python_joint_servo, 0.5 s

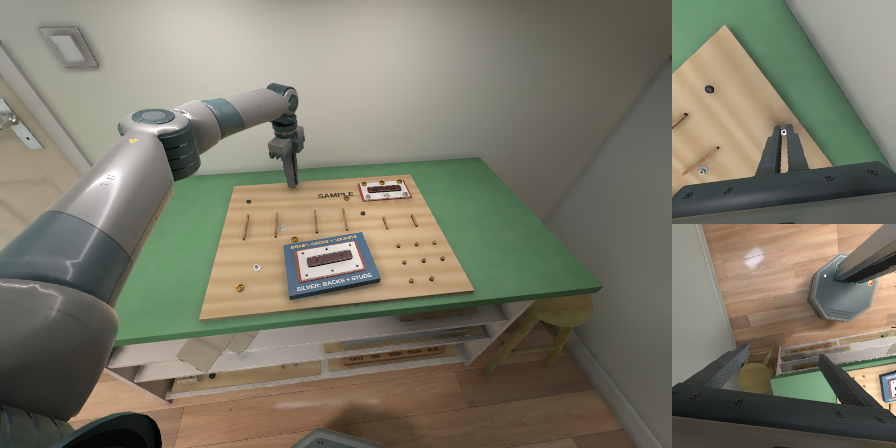R joints 17 109 11 120 -59 105 -147, 348 -493 318, 0 0 -100, 0 100 0, 128. L joints 90 25 -98 45 96 -84 -80, 802 309 33, 0 0 -100, 99 -17 0, 10. Torso joints 615. Base. Head 12 44. Camera 135 16 544, 70 16 -70, 22 -98 0
right.servo_j([0.301, 1.900, 0.196, 2.091, -1.028, 1.824, -2.568])
right.gripper.move(0.128)
left.servo_j([1.572, 0.439, -1.716, 0.790, 1.672, -1.465, -1.396])
left.gripper.move(0.010)
torso.move(0.615)
base.move(0.000, 0.000, 0.000)
head.move(0.217, 0.773)

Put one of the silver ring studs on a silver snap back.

right.servo_j([0.299, 1.902, 0.198, 2.089, -1.027, 1.823, -2.570])
left.servo_j([1.686, 0.549, -1.720, 1.222, 1.693, -1.518, -1.208])
left.gripper.move(0.000)
